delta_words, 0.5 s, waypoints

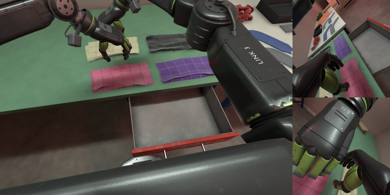R -137 391 491, -1 100 0, -97 -1 -24, 48, tips 15 15 124, 21 78 125, 4 78 125, -12 79 121, -28 81 109. L -111 388 397, -2 100 6, -97 0 -24, 48, tips 15 -15 124, 21 -78 125, 4 -78 125, -13 -79 122, -27 -81 109. Base. Head -10 60. Camera 1393, 0 87 50, 100 0 0

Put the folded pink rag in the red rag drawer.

R right 2 down 131 near 1 tipaway 0t500500500l501499500 L down 131 near 1 open 1t500499500i500500500m500500500r500501499l500500500 B500500500
